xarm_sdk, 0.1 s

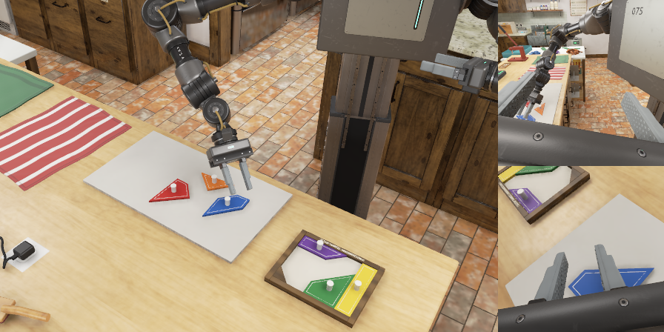R 500 -322 88, 62 44 -66, 58 -82 0, 36. L 366 99 435, -41 -91 -7, -88 41 -25, 110. Camera 1509 -152 1006, -76 -11 -64, -17 98 3
right.set_servo_cartesian([500.4, -322.3, 87.6, 179.8, -49.0, 35.5])
right.set_gripper_position(277)
left.set_servo_cartesian([366.2, 98.7, 435.0, -105.7, -75.1, 170.9])
left.set_gripper_position(850)

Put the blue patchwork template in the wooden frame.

right.set_servo_cartesian([489.9, -350.4, 87.4, 179.8, -49.0, 45.4])
left.set_servo_cartesian([366.4, 98.7, 435.0, -105.8, -75.1, 171.0])
